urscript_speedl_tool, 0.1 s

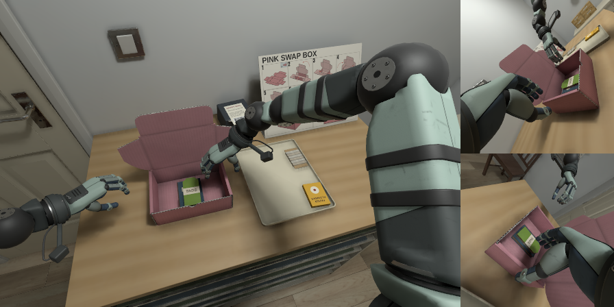R -23 523 386, -1 100 0, -97 -1 -23, 74, tips 13 -4 104, 17 83 105, 3 82 105, -11 83 102. L -277 499 289, 32 87 37, -56 49 -67, 28, tips 12 -19 105, 18 -60 105, 3 -60 105, -10 -60 102. Base. Head -14 49. Camera 637, 0 75 66, 100 0 0

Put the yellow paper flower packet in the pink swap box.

speedl(in_tool([0.035, -0.221, 0.009, 0.07, 0.01, 0.09]), a=5) # right
rq_move(21) # right
set_thumb([0.000, 0.000, 0.000]) # right
set_index([0.000, 0.000, 0.000]) # right
set_middle([0.000, 0.000, 0.000]) # right
set_ring([0.000, 0.000, 0.000]) # right
speedl(in_tool([0.000, 0.000, 0.000, 0.00, 0.00, 0.00]), a=5) # left
rq_move(166) # left
set_thumb([0.000, 0.000, 0.000]) # left
set_index([0.000, 0.000, 0.000]) # left
set_middle([0.000, 0.000, 0.000]) # left
set_ring([0.000, 0.000, 0.000]) # left
set_base([0.000, 0.000, 0.00])
set_head([0.00, 0.00])
